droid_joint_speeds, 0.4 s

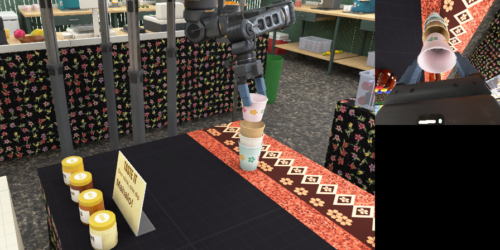R joints 16 104 93 100 97 84 90, 624 -520 263, 30 -16 -94, 45 89 0, 82. Torso joints 258. Camera 698 -1638 658, -24 88 -41, 96 27 1

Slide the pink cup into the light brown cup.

[0.00, -0.01, 0.01, 0.01, 0.01, 0.00, -0.02, 0.14, 0.000]
